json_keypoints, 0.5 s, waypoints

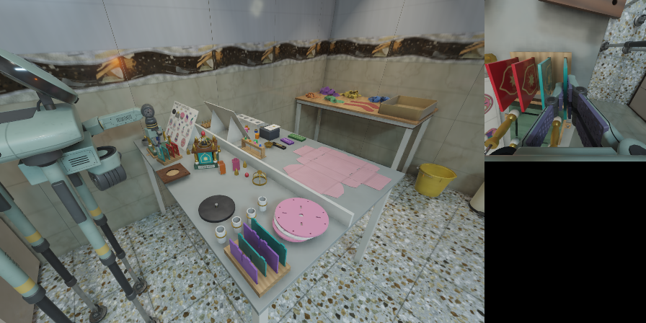R 519 300 101, 0 0 -100, -98 -18 0, 4. Base. Camera 265 -942 663, 51 70 -51, 79 -61 -4
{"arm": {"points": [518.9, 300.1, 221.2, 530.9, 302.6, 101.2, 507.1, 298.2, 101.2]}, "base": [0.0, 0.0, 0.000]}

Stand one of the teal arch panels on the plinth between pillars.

{"arm": {"points": [529.7, 340.9, 335.1, 546.8, 350.5, 216.3, 527.1, 346.9, 214.8]}}
